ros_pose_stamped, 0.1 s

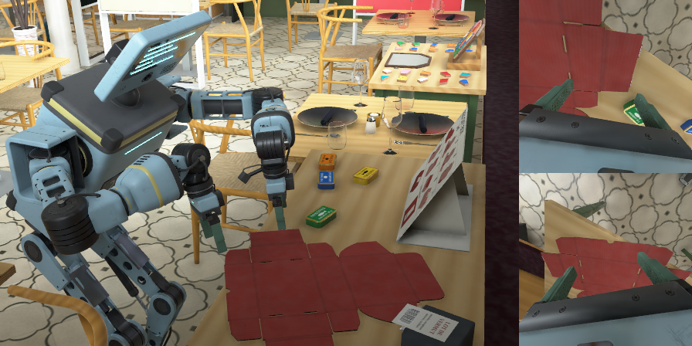R 503 -196 926, 25 -3 -97, -71 68 -20, 110. L 559 71 873, 10 6 -99, -39 92 2, 110. Base. Camera 1196 -1307 1692, -41 81 -42, 90 44 -4
right_pose: {position: {x: 0.5033, y: -0.1957, z: 0.9258}, orientation: {x: -0.396, y: 0.909, z: -0.063, w: 0.108}}
right_gripper: {position: 0.1100}
left_pose: {position: {x: 0.5585, y: 0.0710, z: 0.8726}, orientation: {x: -0.197, y: 0.978, z: 0.020, w: 0.057}}
left_gripper: {position: 0.1100}
base: {forward: 0.0000, left: 0.0000, turn_left: 0.000}

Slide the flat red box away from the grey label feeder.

right_pose: {position: {x: 0.5616, y: -0.1993, z: 0.9128}, orientation: {x: -0.511, y: 0.843, z: -0.083, w: 0.146}}
left_pose: {position: {x: 0.6009, y: 0.0500, z: 0.8486}, orientation: {x: -0.250, y: 0.965, z: 0.024, w: 0.078}}
base: {forward: 0.0000, left: 0.0002, turn_left: 0.000}
